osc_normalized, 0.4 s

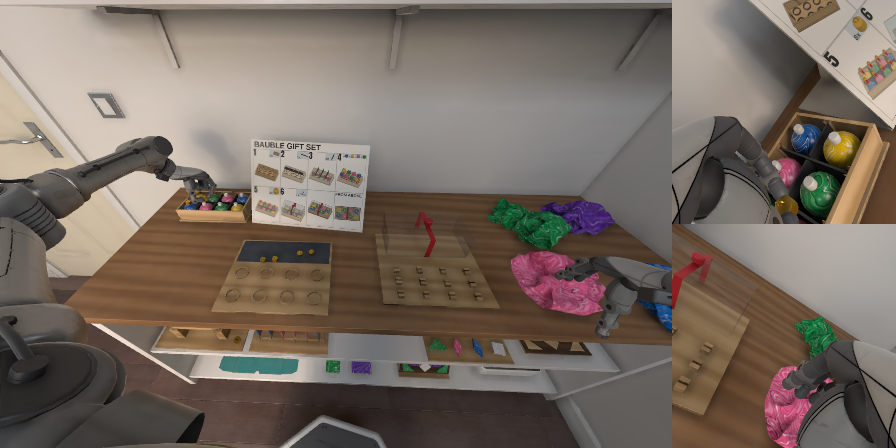R 477 -400 959, 0 0 -100, 100 0 0, 104, tips 9 -10 133, 25 112 135, 6 113 135, -11 113 131. L 672 647 892, -1 -1 -100, -94 35 0, 4, tips 17 -36 122, 19 -65 123, 7 -48 68, -11 -47 60. Base. Head 14 42. Camera 135 21 1374, 72 18 -67, 24 -97 0

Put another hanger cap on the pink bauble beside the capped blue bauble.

[0.000, 0.002, 0.001, 0.000, 0.000, 0.000, -1.00, 0.000, 0.000, 0.000, 0.000, 0.000, 0.000, 0.000, 0.000, 0.000, 0.000, 0.000, 0.000, 0.032, 0.217, -0.057, -0.006, -0.004, 0.076, 1.00, 0.000, 0.000, 0.000, 0.000, 0.000, 0.000, 0.000, 0.000, 0.000, 0.000, 0.000, 0.000, 0.000, 0.000, 0.000, 0.000, 0.000]
